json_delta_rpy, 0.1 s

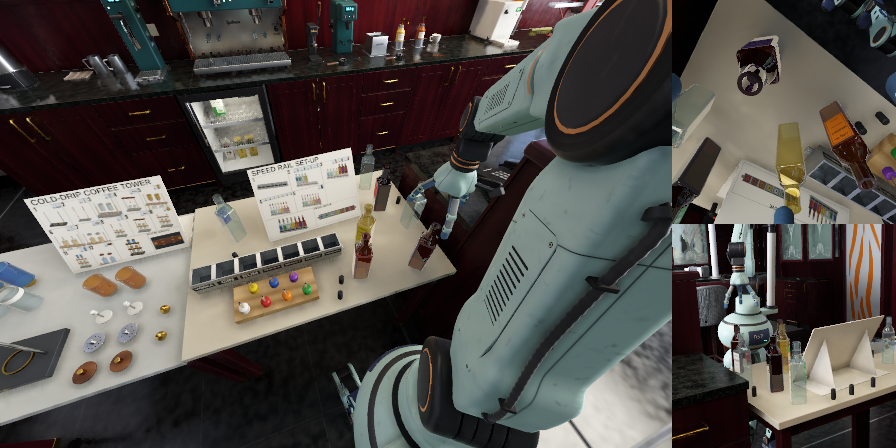R 310 -250 1093, 1 0 -100, 0 100 0, 142, tips 0 -82 147, 71 41 147, -71 41 147. Base. Camera 34 182 1551, 58 -26 -77, -41 -91 0

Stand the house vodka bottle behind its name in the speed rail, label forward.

{"base": {"forward": 19.4, "left": -10.2, "turn_left": 1.5}}
